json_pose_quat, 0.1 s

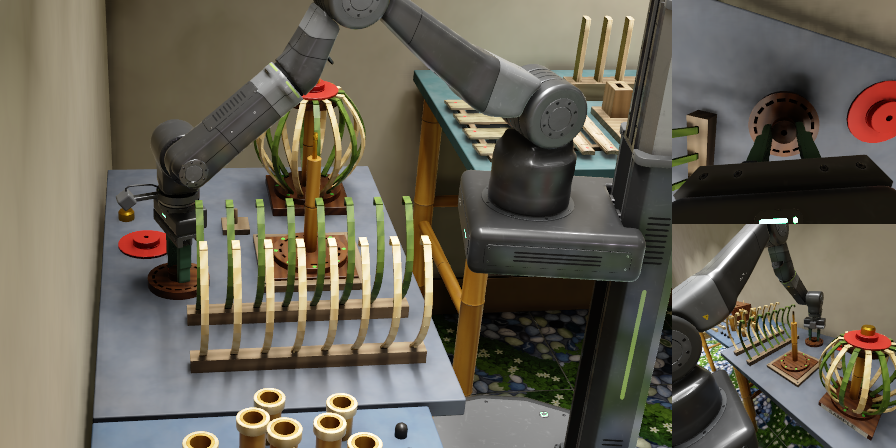R 662 179 789, 0 0 -100, 50 -87 0, 33. Base. Camera 410 1807 1742, 0 -89 -46, -100 -2 5
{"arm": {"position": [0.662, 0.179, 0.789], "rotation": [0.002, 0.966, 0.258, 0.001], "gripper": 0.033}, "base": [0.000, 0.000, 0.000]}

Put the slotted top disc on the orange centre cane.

{"arm": {"position": [0.661, 0.179, 0.792], "gripper": 0.000}}
